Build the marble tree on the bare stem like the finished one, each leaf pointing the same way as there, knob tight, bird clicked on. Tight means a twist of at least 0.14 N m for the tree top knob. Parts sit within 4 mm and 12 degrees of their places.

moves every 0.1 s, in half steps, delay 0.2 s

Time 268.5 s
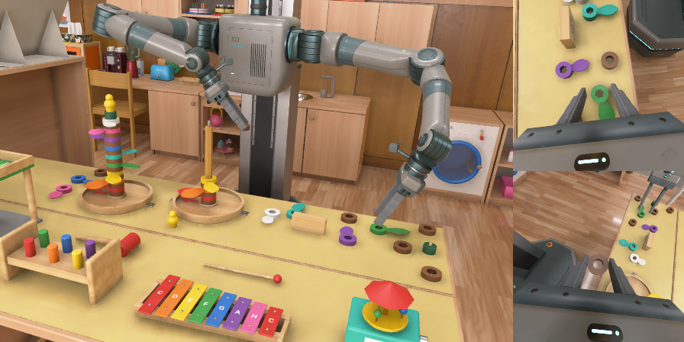C522 R494600611561579496495499400049e378525641 L597650540459590512528500596059e639545605

R421398404502486499500
R430422378502486499500e515512483
R444450366501488497500e536514460
R455472368499490498500e548520450
R464492379e553522446
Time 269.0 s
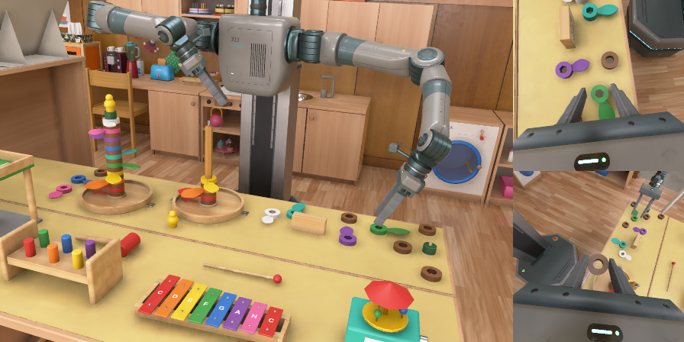C522 R477579596561579503505500400049e370522649 L597650540459590512528500596059e639546604

R472508393498496501500
R479520414498496501500
R485530437
R493532461
R495528479
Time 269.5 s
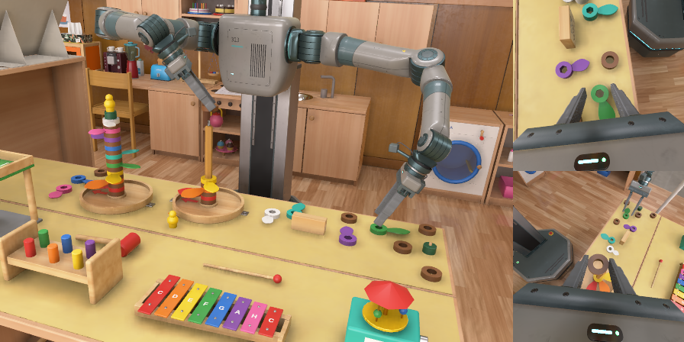C522 R471579573561579507510501401049e380526639 L597650540459590512528500596059e639546605

R497518492
hold
R498502501
hold
hold
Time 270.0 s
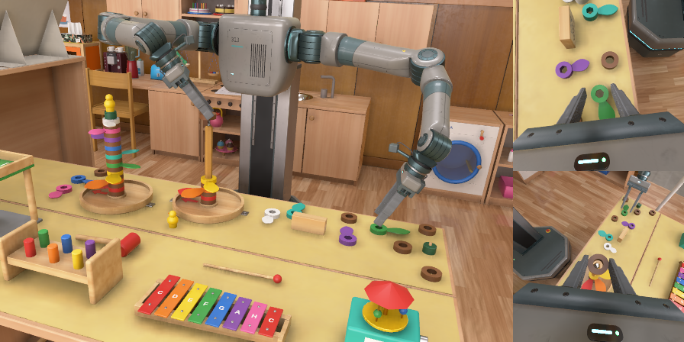C522 R470584569561579506510500401049e383530637 L597650540459590512528500596059e639546605

hold
R503506505 L499514503
R505514507 L499530503
R503522505 L499540503
R502524503 L498538501
R499524503 L499530503
R499524503 L501520502499500498500
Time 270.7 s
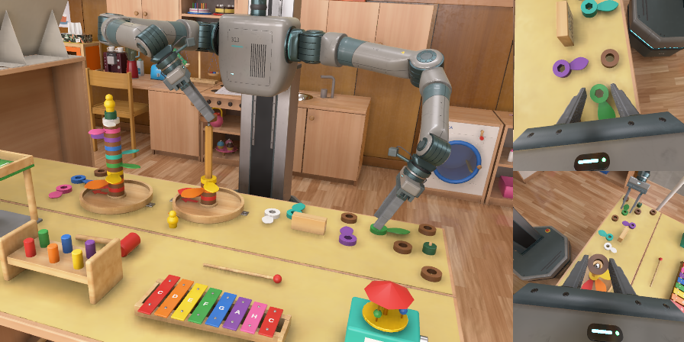C522 R471586569561579506510500401049e383531636 L597654540459590512528500596059e638547603

R499530503
R499540503 L498502501500500500460
R499562503 L498498501500500500460
R499586503 L498496501500500500460
R498610501e507564495 L499494503500500500490
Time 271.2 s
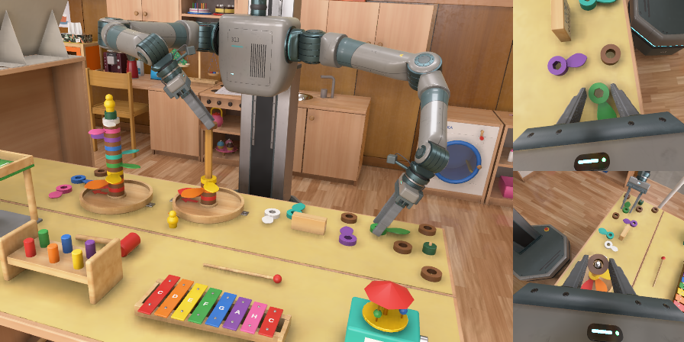C522 R471592569561579506510500401049e383535636 L597658540459591512528500596051e636549602

R499624503e511570492 L498490504500500500490
R498626504 L495480503500500500490
R498618504 L489466505
R499602503 L471438508500502500500
R499584503 L451412514
